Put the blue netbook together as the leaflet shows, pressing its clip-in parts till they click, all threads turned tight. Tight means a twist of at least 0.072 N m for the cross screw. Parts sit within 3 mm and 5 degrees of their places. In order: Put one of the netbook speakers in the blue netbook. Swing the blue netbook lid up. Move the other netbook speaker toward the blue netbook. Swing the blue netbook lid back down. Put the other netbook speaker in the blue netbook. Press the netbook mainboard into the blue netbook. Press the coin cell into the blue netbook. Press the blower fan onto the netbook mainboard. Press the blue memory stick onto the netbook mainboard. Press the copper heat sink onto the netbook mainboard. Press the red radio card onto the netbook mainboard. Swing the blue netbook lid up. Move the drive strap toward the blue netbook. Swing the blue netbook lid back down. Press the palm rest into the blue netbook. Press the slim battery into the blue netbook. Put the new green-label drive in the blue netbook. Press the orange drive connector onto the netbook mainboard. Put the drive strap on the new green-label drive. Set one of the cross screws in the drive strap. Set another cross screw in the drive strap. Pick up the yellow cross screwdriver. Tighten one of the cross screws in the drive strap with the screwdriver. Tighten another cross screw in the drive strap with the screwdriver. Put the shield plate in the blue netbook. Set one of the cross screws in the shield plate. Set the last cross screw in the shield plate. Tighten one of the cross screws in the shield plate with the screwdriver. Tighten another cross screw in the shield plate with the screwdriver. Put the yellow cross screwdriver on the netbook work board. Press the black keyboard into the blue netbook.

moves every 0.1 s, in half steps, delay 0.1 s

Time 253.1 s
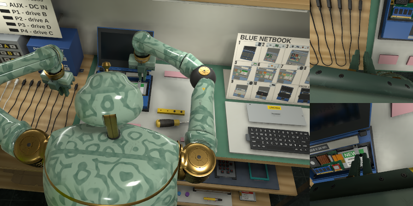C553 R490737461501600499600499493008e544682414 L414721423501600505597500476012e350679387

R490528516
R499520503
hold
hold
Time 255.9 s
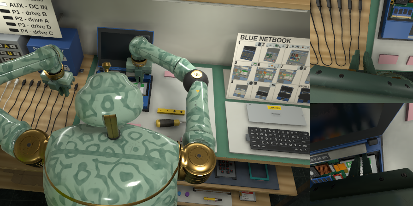C553 R488745463500600500600500493008e542687414 L415721423501600505597500476012e350679387

R502500499500500500505
hold
hold
R499498498
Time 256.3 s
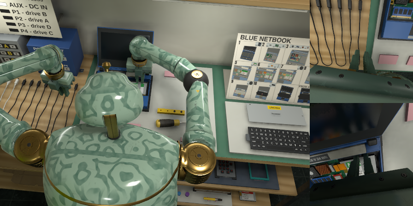C553 R488745463500600500600500493013e542687414 L415721423501600505597500476012e350679387

R499492498
R500482500
R500464500
R501450496502496499500
R505444488502490499500
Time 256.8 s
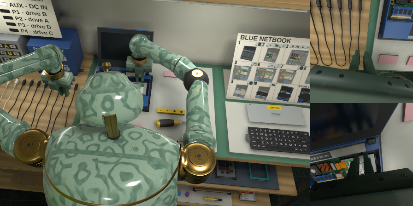C553 R488742463500600500600500493013e542685414 L415721423501600505597500476012e350679387

R513450473500478500500
R525468452498460501500
R534484433499444498500
R539496423499434498500
